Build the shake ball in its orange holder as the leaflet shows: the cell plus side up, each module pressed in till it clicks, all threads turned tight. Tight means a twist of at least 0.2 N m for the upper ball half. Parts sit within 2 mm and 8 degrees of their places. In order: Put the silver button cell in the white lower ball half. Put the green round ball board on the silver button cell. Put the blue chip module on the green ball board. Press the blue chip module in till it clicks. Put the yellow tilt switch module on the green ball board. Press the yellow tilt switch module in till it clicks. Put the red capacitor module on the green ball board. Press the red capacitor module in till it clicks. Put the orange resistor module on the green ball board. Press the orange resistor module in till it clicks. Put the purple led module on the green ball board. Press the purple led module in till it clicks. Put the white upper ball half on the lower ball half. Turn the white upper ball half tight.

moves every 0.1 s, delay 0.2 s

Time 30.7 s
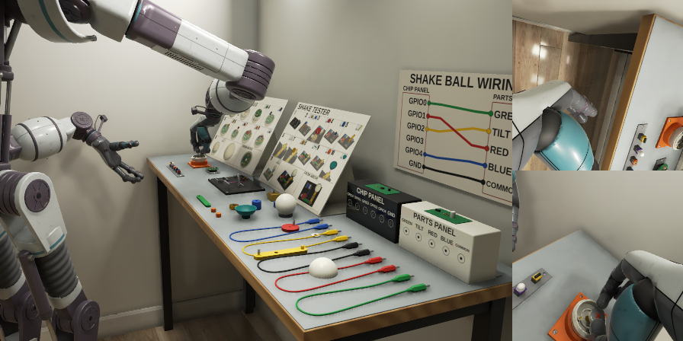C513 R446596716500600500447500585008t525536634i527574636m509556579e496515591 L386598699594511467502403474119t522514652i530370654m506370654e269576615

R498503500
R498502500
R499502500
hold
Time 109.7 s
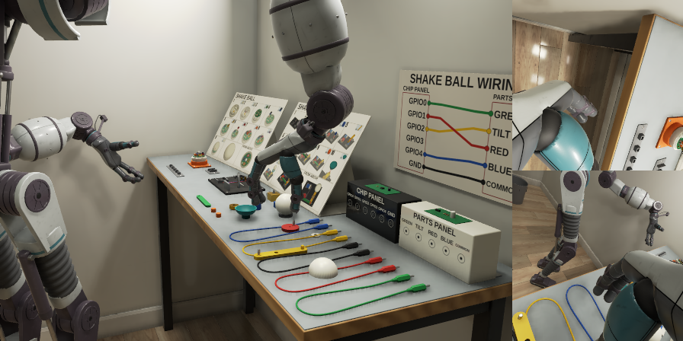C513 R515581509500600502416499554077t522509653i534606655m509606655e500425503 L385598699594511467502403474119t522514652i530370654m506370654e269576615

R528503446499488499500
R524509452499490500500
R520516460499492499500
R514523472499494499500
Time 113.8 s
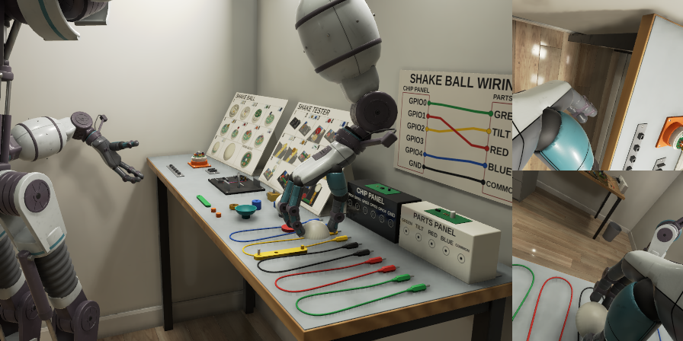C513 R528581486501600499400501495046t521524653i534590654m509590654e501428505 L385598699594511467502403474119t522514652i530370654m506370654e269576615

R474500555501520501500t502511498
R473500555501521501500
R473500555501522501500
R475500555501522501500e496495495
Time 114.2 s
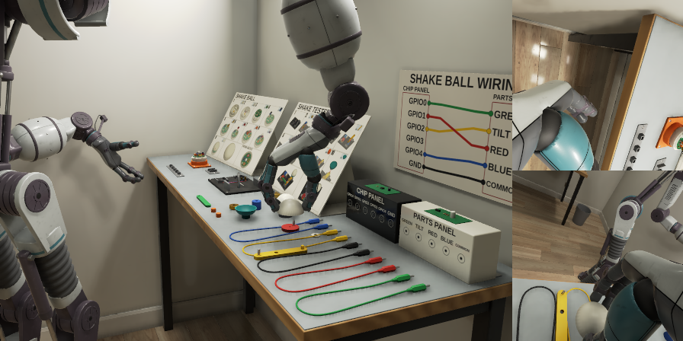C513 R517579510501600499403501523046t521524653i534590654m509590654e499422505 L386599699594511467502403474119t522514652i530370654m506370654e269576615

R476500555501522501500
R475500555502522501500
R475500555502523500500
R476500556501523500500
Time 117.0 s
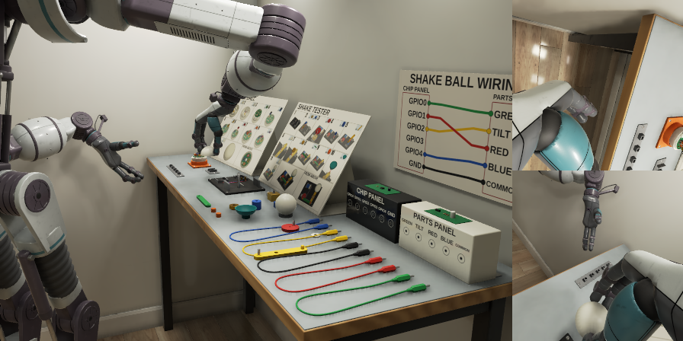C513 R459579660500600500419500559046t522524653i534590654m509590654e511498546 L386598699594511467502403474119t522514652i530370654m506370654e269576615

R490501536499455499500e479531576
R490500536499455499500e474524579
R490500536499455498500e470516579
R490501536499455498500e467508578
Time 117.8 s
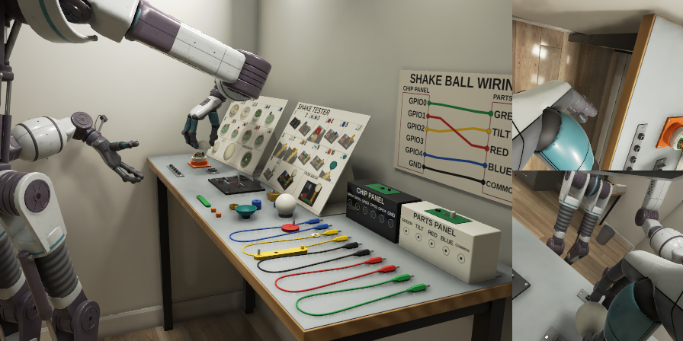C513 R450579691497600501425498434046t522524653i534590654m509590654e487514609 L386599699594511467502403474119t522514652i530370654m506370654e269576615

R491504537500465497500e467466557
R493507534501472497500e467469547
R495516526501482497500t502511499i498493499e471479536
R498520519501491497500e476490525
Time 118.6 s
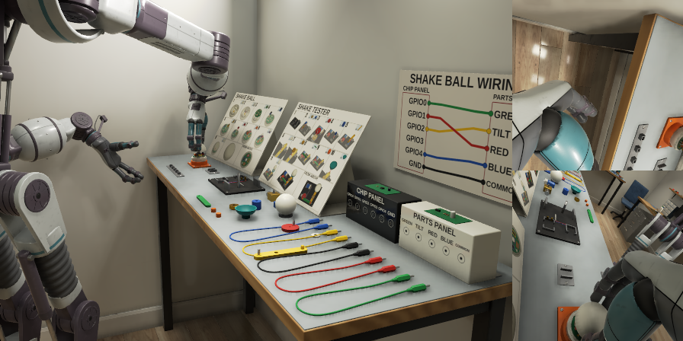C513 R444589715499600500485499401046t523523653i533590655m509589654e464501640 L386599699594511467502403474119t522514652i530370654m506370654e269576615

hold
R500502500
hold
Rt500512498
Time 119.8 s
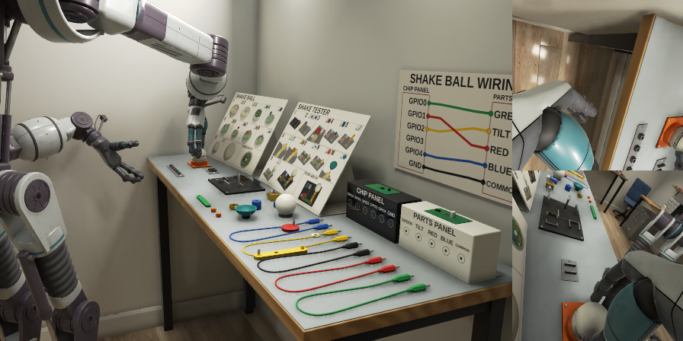C513 R444591714500600500485500401046t522523653i533590655m509589654e463502640 L385599699594511467502403474119t522514652i530370654m506370654e269576615

R500502500
R500502500500502499500
R500501501500510500500
R500501501500520501500
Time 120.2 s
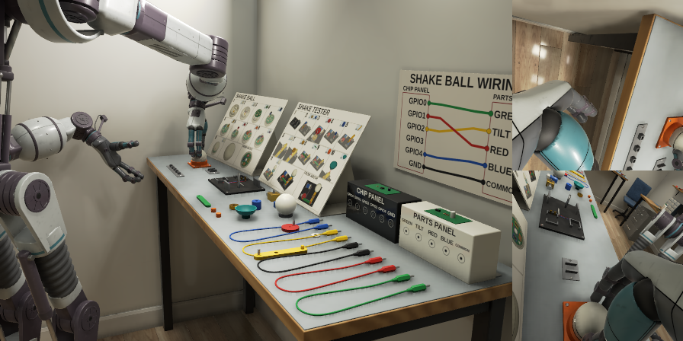C513 R444593714501600500484500401046t522523653i533590655m509589654e463503640 L386598699594511467502403474119t522514652i530370654m506370654e269576615

R501501500500531501500e511506490
R501501500500540501500
R501501501500545501500
R501501501500546501500e530508469
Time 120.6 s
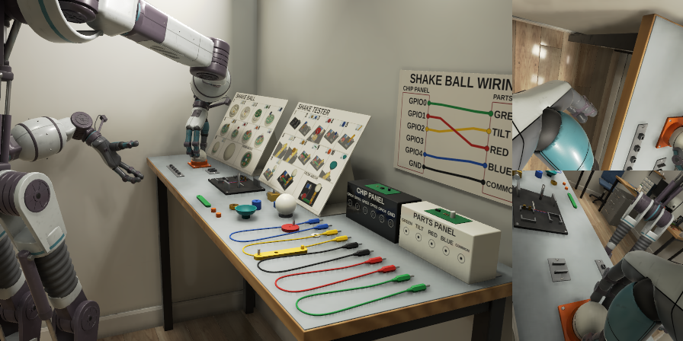C513 R444593714501600500451500413046t522523653i533590655m509589654e467505636 L385599699594511467502403474119t522514652i530370654m506370654e269576615

R501501500501546501500
R501501500501546501500
R501501501501546501500e533505456
R501501501501546501500
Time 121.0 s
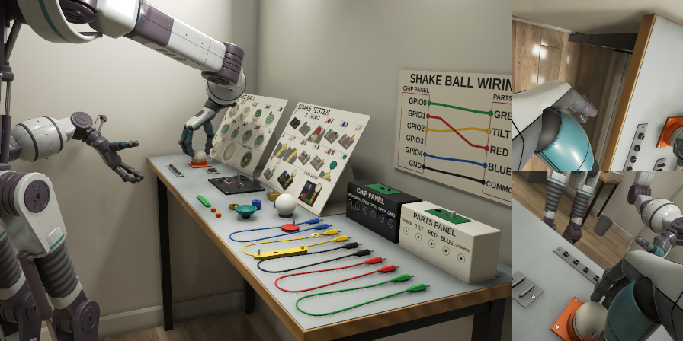C513 R444593714501600499406501465046t522524653i533590655m509590654e480509621 L385599699594511467502403474119t522514652i530370654m506370654e269576615

R502501500501546501500
R502502499502545502500e528497457
R501501499502540501500
R501501499501535501500
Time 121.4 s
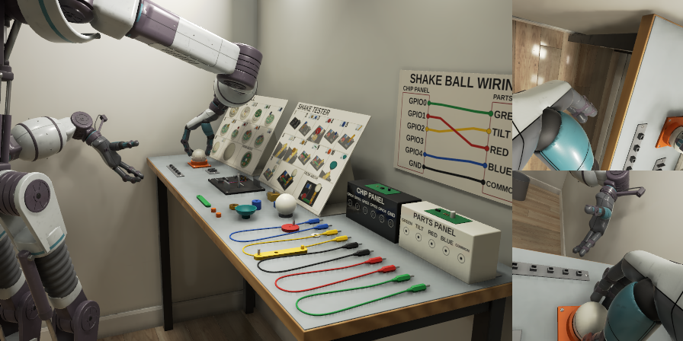C513 R444593715501600498406501533046t522524653i533590655m509590654e492509604 L385599699594511467502403474119t522514652i530370654m506370654e269576614

R501502499501532501500
R501502499501530500500e511496481
R500502499501529500500e506508481
R500502499501529500500e502514482
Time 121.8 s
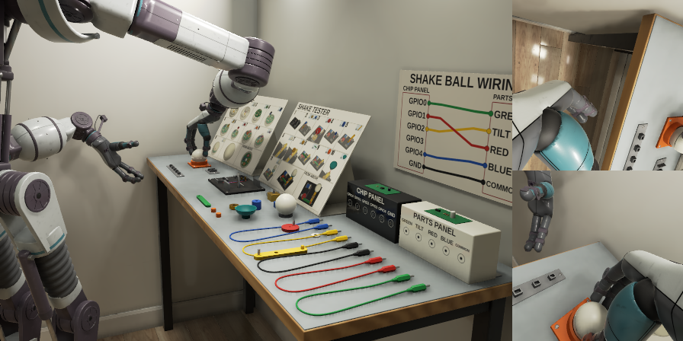C513 R445593715500600499435501576045t522524653i533590655m509590654e498505595 L385599699594511467502403474119t522514652i530370654m506370654e269576614

R500502499501529500500
R500501499501529499500
R500502499500529499500
R500502500500533499500
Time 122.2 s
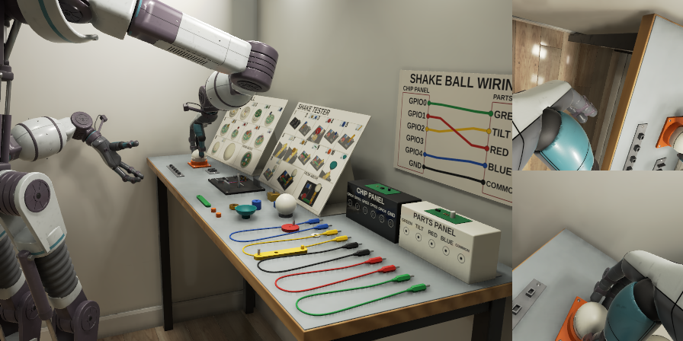C513 R445593715499600499473500596045t521524653i533590655m509590654e498511589 L386598699594511467502403474119t522514652i530370654m506370654e269576615

R500501500500538499500
R500501499500541499500
R500501499500544498500e479526516
R499501499500545498500
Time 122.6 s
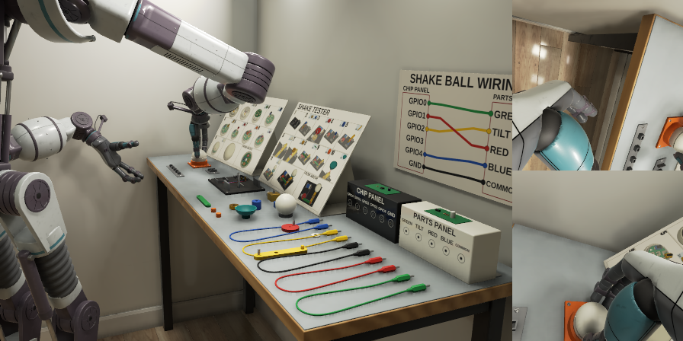C513 R445593714498600500533501594045t521524653i533590655m509590654e493521589 L385599699594511467502403474119t522514652i530370654m506370654e269576615

R499501500499546498500
R499501500499546498500e465523532
R499501500499546498500
R499501500498546499500
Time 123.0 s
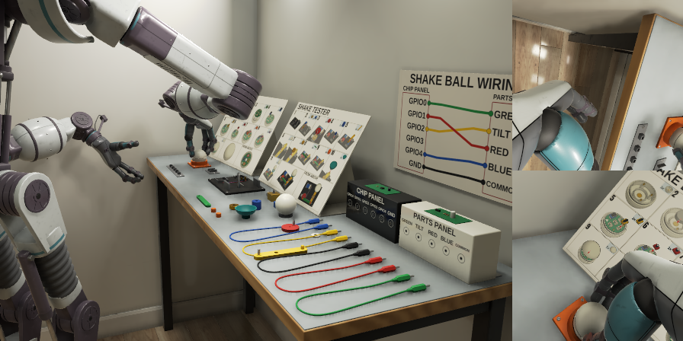C513 R445593714498600501581501559045t521524653i533589655m509590654e481532599 L385598699594511467502403474119t522514652i530370654m506370654e269576615

R499501500498545499500e457518533
R498501500498539498500e470503532
R497502500498530498500e493475534
R498502500499524499500e507458534
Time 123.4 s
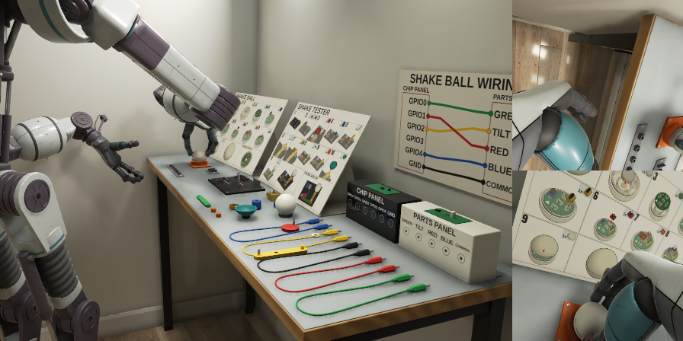C513 R444593714498600501600502496045t521524653i533589655m509590654e466538612 L386598699594511467502403474119t522514652i530370654m506370654e269576615

R499501500499523500500e506459531
R499501499498523501500e500467527
R499501500498522501500e497474523
R500501500499517500500e496482516
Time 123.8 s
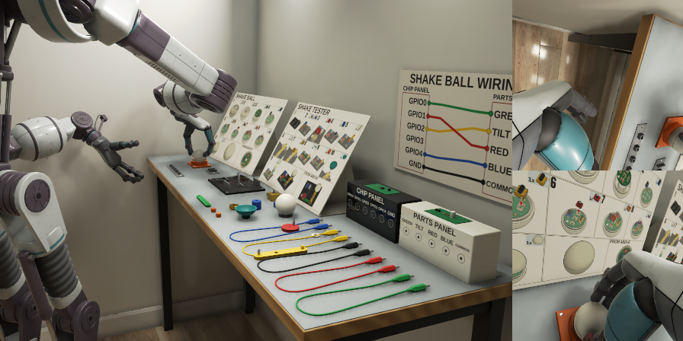C513 R444593714500600501589500455045t522524653i533590655m509590654e468522625 L386599698594511467502403474119t522514652i530370654m506370654e269576614

R500501500499509500500
hold
hold
Rt501508499i500495499m500495499
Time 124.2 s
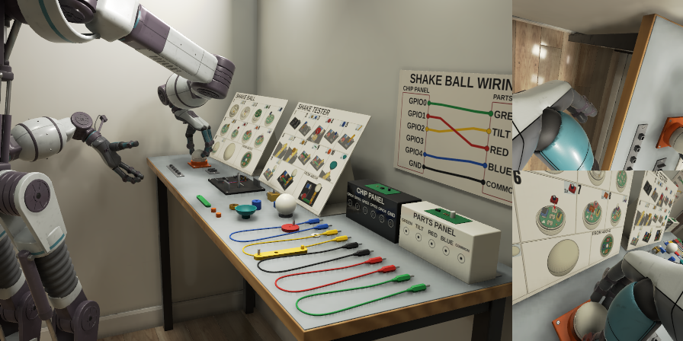C513 R444593714500600500581500441045t521524653i533590655m509590654e467517629 L385599699594511467502403474119t522514652i530370654m506370654e269576614

R499500500t500503500i500498500m500499500
Rt500499500i500501500m500501500
R499501500500498501500
R500501500500490501500t500499500i500501500m500501500
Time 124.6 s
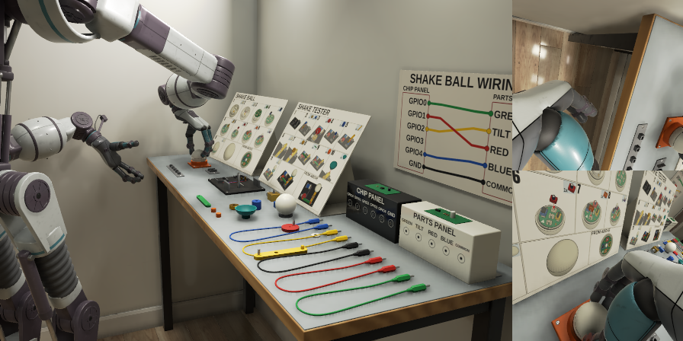C513 R444593714500600500581500441047t521523653i534590655m509591655e467517629 L386599699594511467502403474119t522514652i530370654m506370654e269576615

R500501499500480500500i500501500m500501500
R500501499500469500500t500497500i499503500m500503500e521486489
R501501500500459500500t500493500i499508500m500508500
R501500500501455500500i500508500m500508500
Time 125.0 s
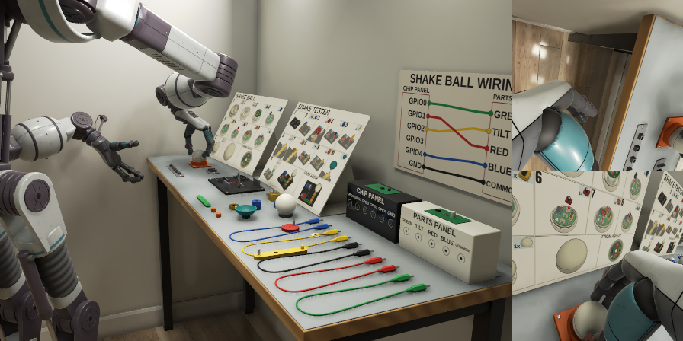C513 R444593714500600499597500475053t521521653i533594655m509593655e472514627 L385599699594511467502403474119t522514652i530370654m506370654e269576615

R501501499501455501500t500497500i500505500m500505500e533480475
R501500500501455501500i500501500m500501500
R501499500501455501500t500501500i500499500e531479471
R500500500501455501500
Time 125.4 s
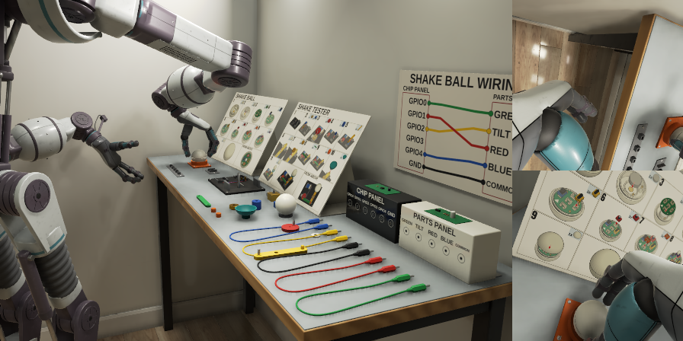C513 R444593714501600499594500535064t521516653i533600655m509600655e485506617 L385598699594511467502403474119t522514652i530370654m506370654e269576615

R501500500501455501500e528481469
R501501500501455502500
R501500501501455502500e521480474
R502498501501457502500
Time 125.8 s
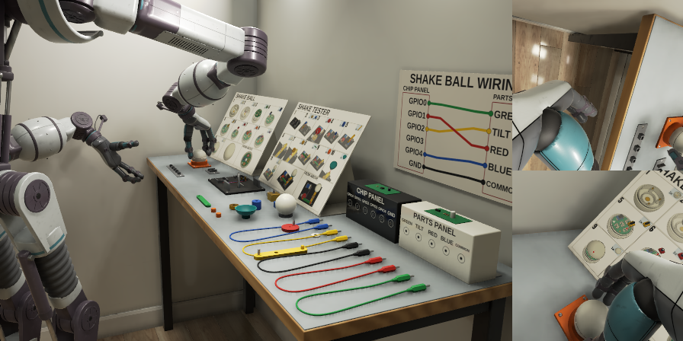C513 R444594714501600499550501587062t521517653i533600655m509600655e496498605 L385599699594511467502403474119t522514652i530370654m506370654e269576615

R501499501501459503500e512476489
R501501501501465503500
R501499502501473502500
R501499502500477502500
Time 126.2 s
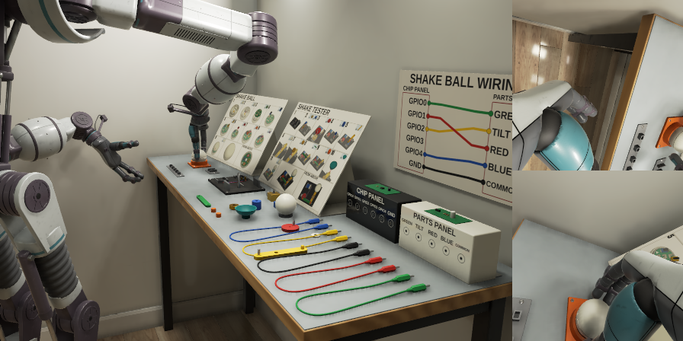C513 R444594714501600500491501600062t521517653i533600655m509600655e501488601 L386599698594511467502403474119t522514652i530370654m506370654e269576614

R501500501500478501500e496472516
R501499502500480501500
R501498503500483501500e495487511
R501500502500485501500e499507501
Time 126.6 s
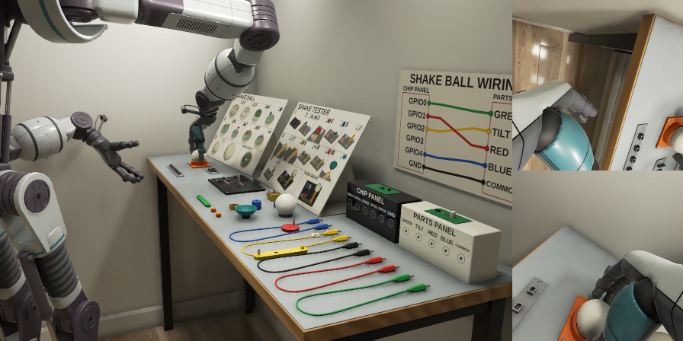C513 R444594714501600500458500591062t521517653i533600655m509600655e500477606 L386598699594511467502403474119t522514652i530370654m506370654e269576615

R500500501499485501500e500520494
R500500500499484500500
R501498502501482500500e499529492
R500501500500476500500
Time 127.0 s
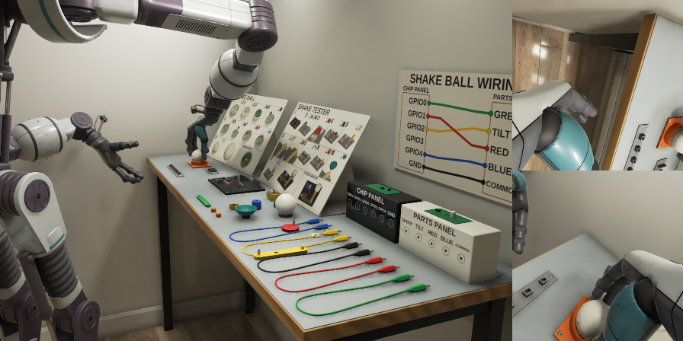C513 R444594715500600500438500578062t521517653i533600655m509600655e499483605 L386598699594511467502404474119t522514652i530370654m506370654e269576615

R500503499500471500500
R500498503501467501500
R500501501500461500500
R499502500499456499500e473512536
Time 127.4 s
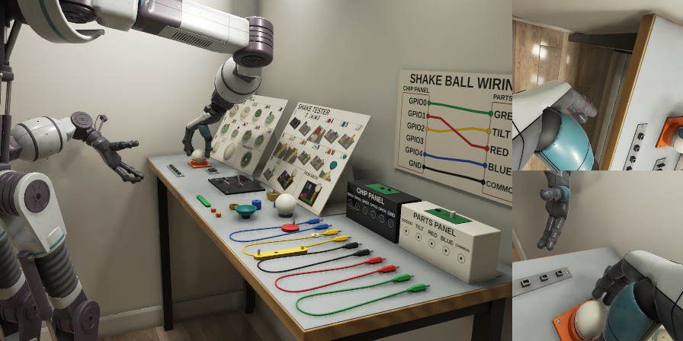C513 R444594715499600501408499539062t521517653i533600655m509600655e496495606 L386598699594511467502403474119t522514652i530370654m506370654e269576615

R499501501499454499500
R499500501499454499500e465503544
R499501500499455498500
R500500500499455498500e462497541
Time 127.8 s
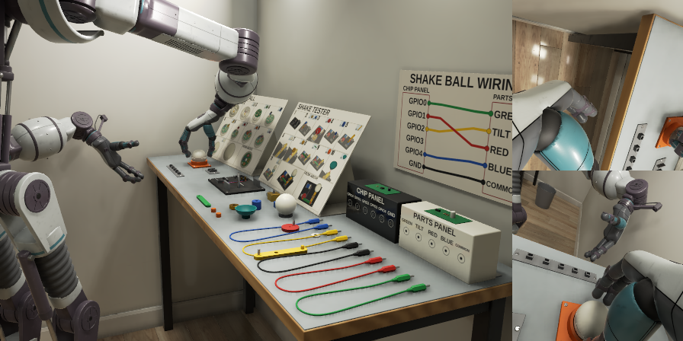C513 R444594714498600501402499480062t521517653i533600655m509600655e484500622 L386599699594511467502403474119t522514652i530370654m506370654e269576615

R500500500499454498500
R500500500499454497500e464493534
R500501500499455497500
R501499501500458497500
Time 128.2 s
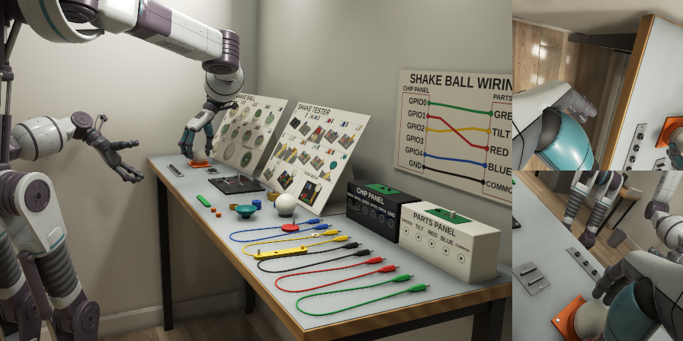C513 R444595714497600501437499422062t521517653i533600655m509600655e469499637 L386599699594511467502403474119t522514652i530370654m506370654e269576615

R501500500500467497500e484491515
R502500500500478497500
R502499501500489498500
hold
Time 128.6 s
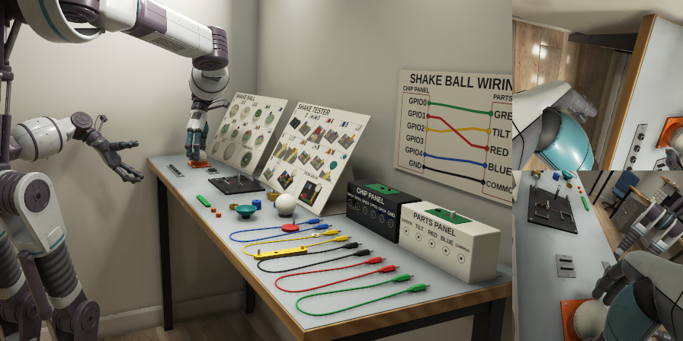C513 R444594714498600501484500401062t521517653i533600655m509600655e463495643 L385598699594511467502403474119t522514652i530370654m506370654e269576615

hold
hold
hold
Rt500501500i500499500m500499500
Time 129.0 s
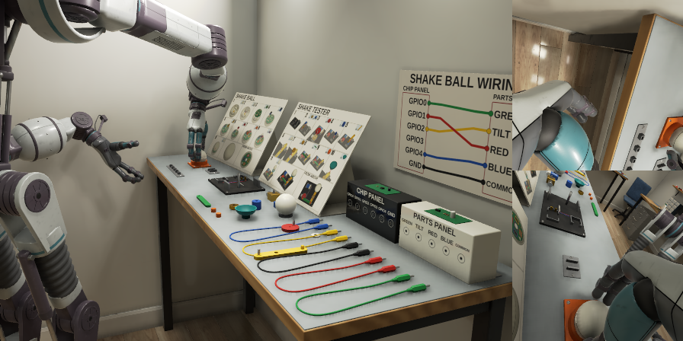C513 R444594714499600500485500401062t521517653i533600655m509600655e462495643 L386598699594511467502403474119t522514652i530370654m506370654e269576615

R500501500t500504500i500495500m500495500
Rt500508500i500492500m500492500
Rt500510500i500490500m500490500
Rt500498500i500490500m500489500
Rt500502499i500498499m500499499
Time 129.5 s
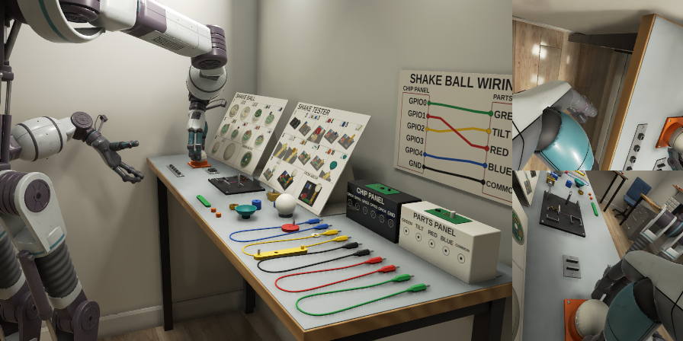C513 R444595714499600500485500401051t522521653i534593655m509593655e462495643 L386599699594511467502403474119t522514652i530370654m506370654e269576615

Rt501511499i500497499m500499499
R500501501500501500500t501519498i499496499m500497498
R500500500500509500500t501518497i499493499m500494498
R500500500499520500500t501518497i499490498m500491498
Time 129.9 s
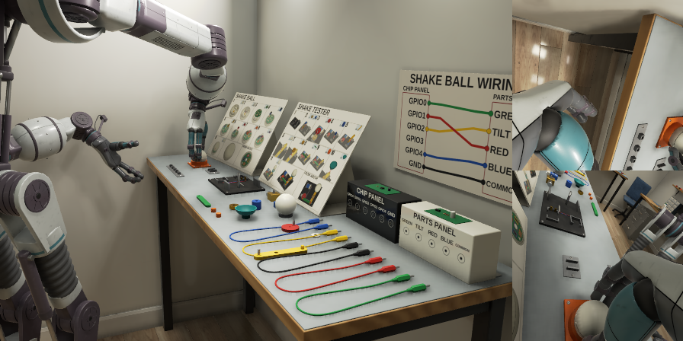C513 R444595714499600500484500401050t522522653i534593655m509592655e462496643 L385599699594511467502403474119t522514652i530370654m506370654e269576615

R500501500499532500500
R500501500500541500500e520506483
R501501500500545501500
R501501500500545501500e532504471
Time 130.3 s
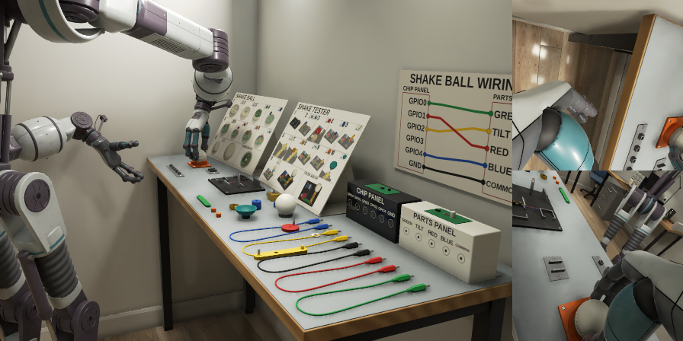C513 R444595714501600500443500418049t521522653i534592654m509591655e467498639 L385599699594511467502403474119t522514652i530370654m506370654e269576615

R501501500501545501500
R500501500501546501500e537502461
R501501500501546502500
R501501500501546502500e535498458
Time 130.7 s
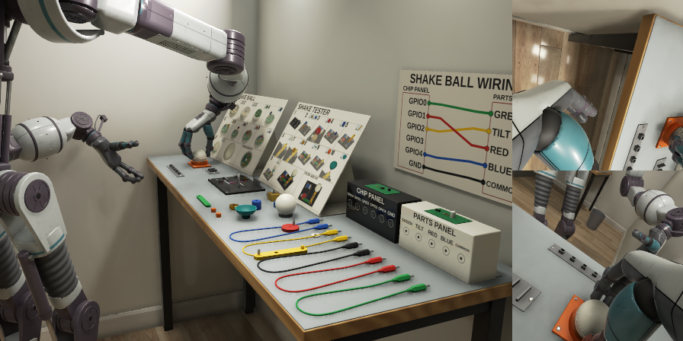C513 R444595715502600499404501473049t521522653i534592654m509591655e481499625 L385599699594511467502403474119t522514652i530370654m506370654e269576615

R501501500501546502500
R500501500501544501500e529490462
R500501499502539501500e523482472
R500501499502534501500
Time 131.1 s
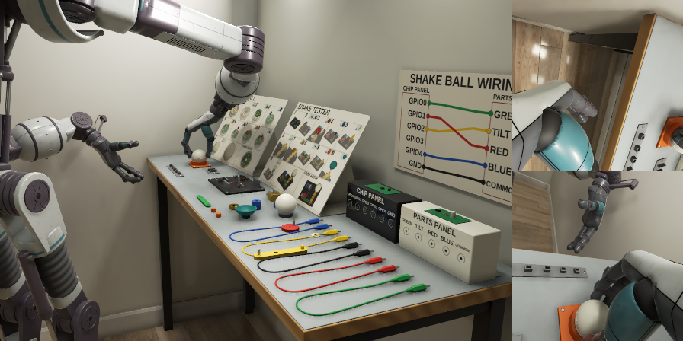C513 R444595715501600498408502540049t521522653i534592654m509591655e494496609 L385598699594511467502403474119t522514652i530370654m506370654e269576615

R500501500501530501500e511470493
R500501500501523501500e506467503
R499501500501516500500t503518497e501470508
R499502499501513500500e498472510
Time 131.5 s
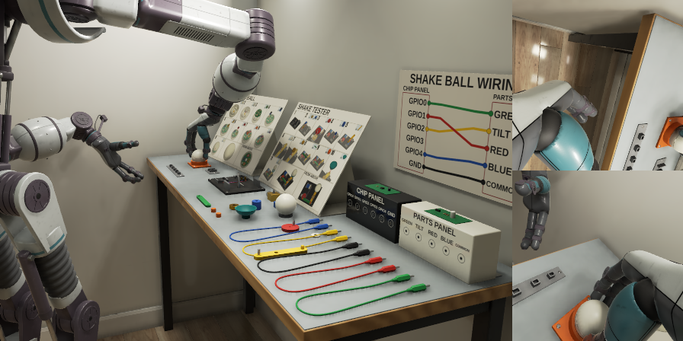C513 R445595715500600499437500578049t521522653i534592654m509591655e499484606 L385599699594511467502403474119t522514652i530370654m506370654e269576615

R500502499500513500500
R500502499500513500500
R500502499500513500500
R499502498500513500500e500494502
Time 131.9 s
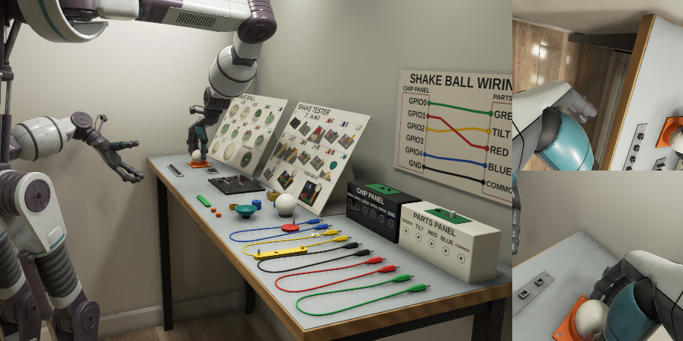C513 R445595715500600500454500589049t521522653i534592654m509591655e498472611 L385599699594511467502403474119t522514652i530370654m506370654e269576614

R499502498500516500500
R500502499500519500500t505518497
R501502499500520499500
R500502499500521499500
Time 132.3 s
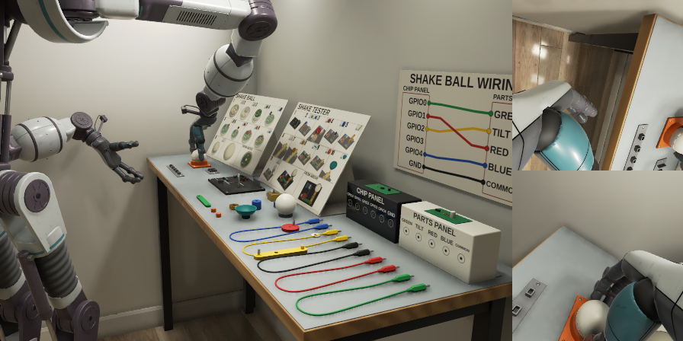C513 R444595715499600500474500597049t520522653i534592654m509591655e500477607 L385599699594511467502403474119t522514652i530370654m506370654e269576615

R500502499500528499500e499526492
R500502499500538499500
R499502499500544499500e489526508
R499502499500546499500
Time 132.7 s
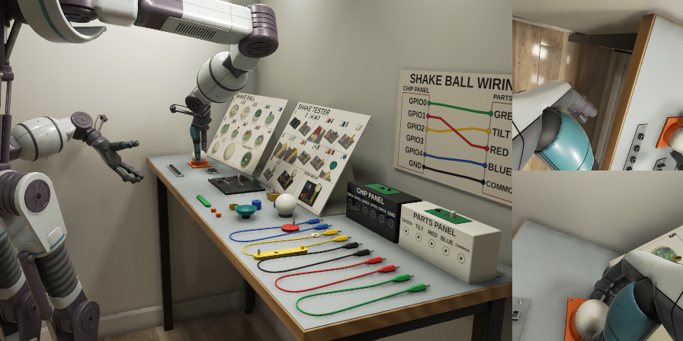C513 R445595715499600499517501598049t522522653i534592654m509591655e500488603 L385598699594511467502403474119t522514652i530370654m506370654e269576615

R498502499500546499500e480521525
R498502499499546499500
R498502500498545498500e472520531
R498501500498545498500
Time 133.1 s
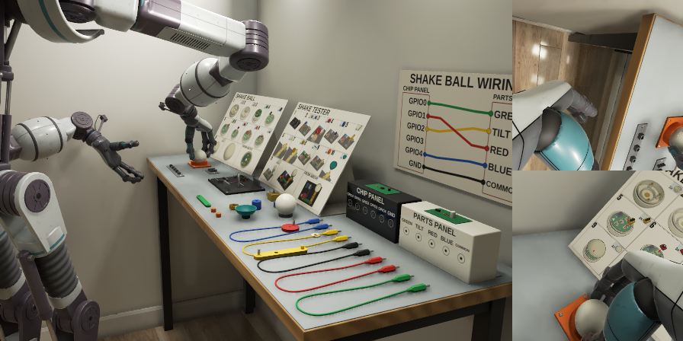C513 R445595714498600501582501558049t523522653i534592654m509591655e492497612 L386599699594511467502403474119t522514652i530370654m506370654e269576615

R498501500498546498500e468519530
R499502500498546499500
R499502500498546499500e467520525
R499502499498546499500
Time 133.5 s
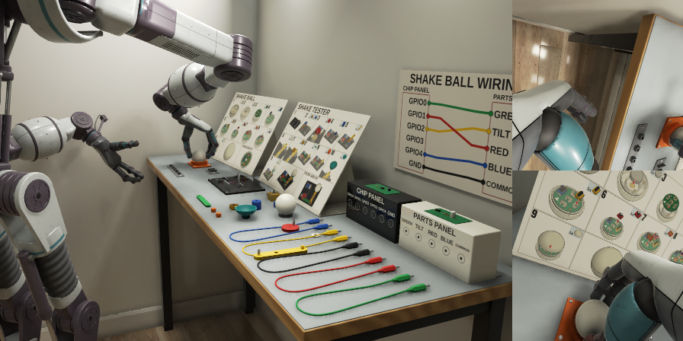C513 R444595714498600501600502493049t519523653i535591654m510592655e480506623 L385598699594511467502403474119t522514652i530370654m506370654e269576615

R498502498498540499500t509518498i497491499m499489497
R499502500498531499500t513517498e479512514
R499503499498518500500
R500503500499508500500
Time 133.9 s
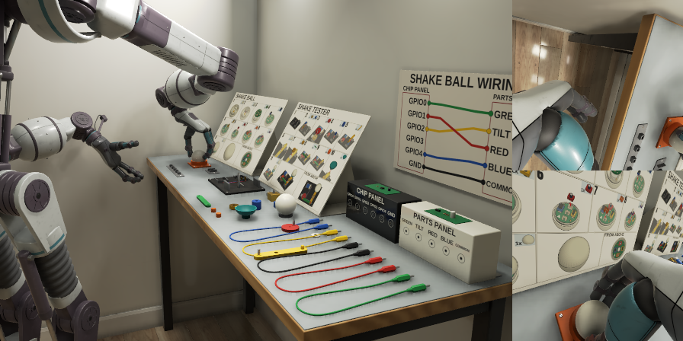C513 R444595714500600501583501445048t518523653i534592655m509591654e469512630 L385599699594511467502403474119t522514652i530370654m506370654e269576615

hold
hold
R500502501t511516498m499493498
Rt505507499i499496499m500497499
R501501501t500499500i500501500m501500500
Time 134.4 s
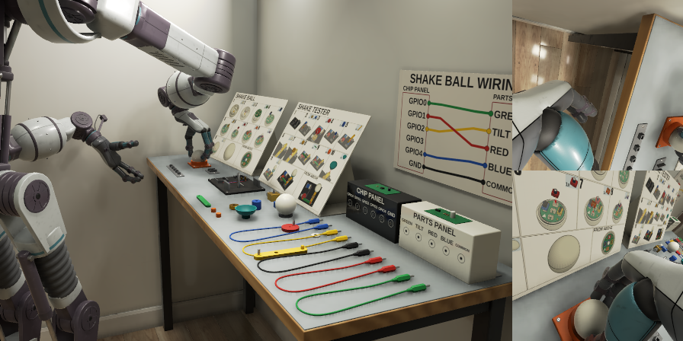C513 R444595714500600500582500442048t518523653i534592655m509591654e468513631 L385598699594511467502403474119t522514652i530370654m506370654e269576615

Rm500501500
R501499501t501499500
R500496500i500501500m500501500
R500488500t501498500i500502500m500502500
R500480500t501495500i500505500m500506500
